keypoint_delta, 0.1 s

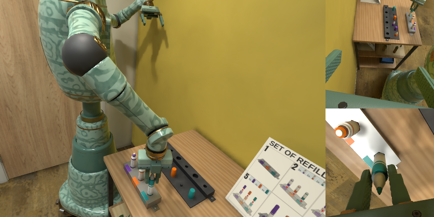R 27 531 462, 0 100 0, 99 0 13, 25. L -48 72 1250, 33 64 -69, -91 3 -41, 110. Base. Camera 636, 6 46 88, 99 -12 0

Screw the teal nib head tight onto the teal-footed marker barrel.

R500500500488500497513499503 L500500500 B500500500
